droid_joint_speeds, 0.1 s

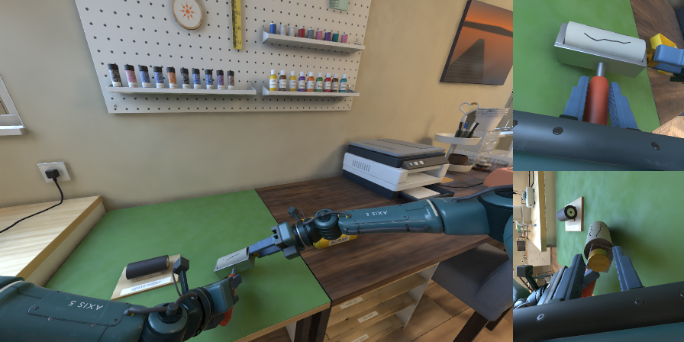R joints 105 63 -127 111 -22 21 163, 470 -144 845, 31 81 -49, 26 -57 -78, 38. L joints 92 22 -119 122 8 -53 -46, 432 -60 805, 62 -58 -53, -33 -80 50, 27. Torso joints 268. Base. Camera 118 -28 1235, 89 -28 -36, -30 -95 0

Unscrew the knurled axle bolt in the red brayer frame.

[0.11, -0.09, -0.16, -0.06, 0.40, 0.03, 0.13, 0.66, 0.00, -0.01, 0.00, 0.00, 0.01, 0.00, 0.00, 1.00, 0.000, 0.000, 0.000, 0.00]
